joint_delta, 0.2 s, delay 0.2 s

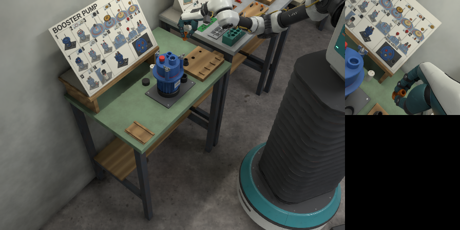R joints 17 40 116 8 -93 51, 483 -460 993, 17 -9 -98, 71 -68 18, 5, tips 15 33 124, 24 51 125, 6 55 125, -10 42 56, -22 42 51. Torso joints 333. Base. Camera 933 649 1898, -21 -60 -77, -94 33 0

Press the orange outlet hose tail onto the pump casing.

R758274305333399311495t501512496i498493498m500496498r499501499l500500500 B500500500
